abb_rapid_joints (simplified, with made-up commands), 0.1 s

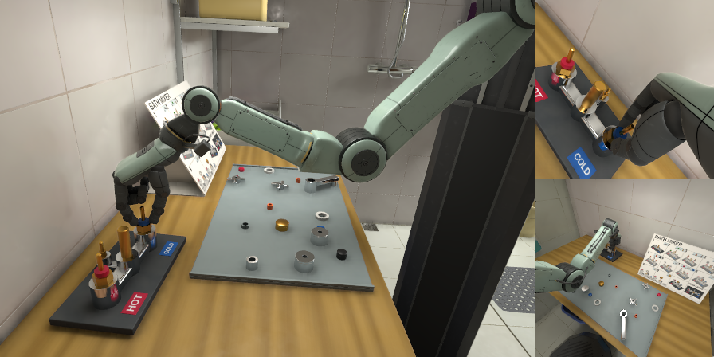R joints 42 34 79 9 -75 -13, 637 -439 89, 3 -1 -100, 88 -47 3, 8, tips 20 36 149, 21 74 150, 8 53 84, -14 49 75. Torso joints 640. Base. Camera 896 143 456, -67 -62 -41, -69 72 5
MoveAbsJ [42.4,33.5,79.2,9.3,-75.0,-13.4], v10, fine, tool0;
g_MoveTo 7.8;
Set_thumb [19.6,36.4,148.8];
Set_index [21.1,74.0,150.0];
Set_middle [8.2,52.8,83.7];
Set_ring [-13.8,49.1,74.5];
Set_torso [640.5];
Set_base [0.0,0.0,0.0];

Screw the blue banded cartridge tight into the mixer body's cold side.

MoveAbsJ [42.4,33.5,79.2,9.3,-74.9,-13.4], v10, fine, tool0;
g_MoveTo 0.0;
Set_thumb [20.1,40.4,147.3];
Set_index [21.6,70.0,148.5];
Set_middle [8.2,52.7,84.8];
Set_ring [-13.8,49.2,74.9];
Set_base [0.1,0.0,0.0];
